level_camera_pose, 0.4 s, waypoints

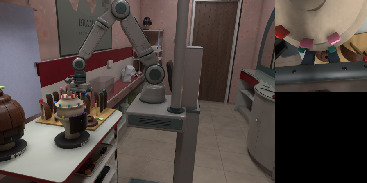R -311 377 1061, -3 100 -6, -94 0 35, 25. Base. Camera 1355, 0 27 96, 100 -2 0
R422594515497600494406500535025 B500500500

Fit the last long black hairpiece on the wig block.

R421589531496600494413500550029
